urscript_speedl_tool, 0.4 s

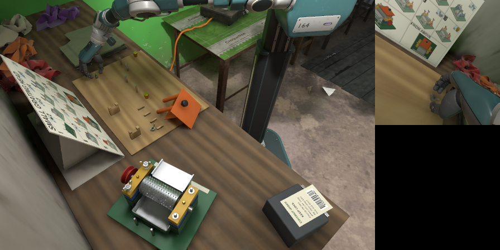R -413 721 900, 1 100 0, -84 1 -54, 28, tips 14 25 124, 24 68 125, 6 68 126, -10 40 66, -21 39 60. Base. Camera 1556, -1 77 64, 100 2 0

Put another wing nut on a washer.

speedl(in_tool([-0.001, 0.000, 0.026, 0.00, 0.00, -0.01]), a=5)
rq_move(181)
set_thumb([0.000, 0.000, 0.000])
set_index([0.000, 0.000, 0.000])
set_middle([0.000, 0.000, 0.000])
set_ring([0.000, 0.000, 0.000])
set_little([0.000, 0.000, 0.000])
set_base([0.000, 0.000, 0.000])
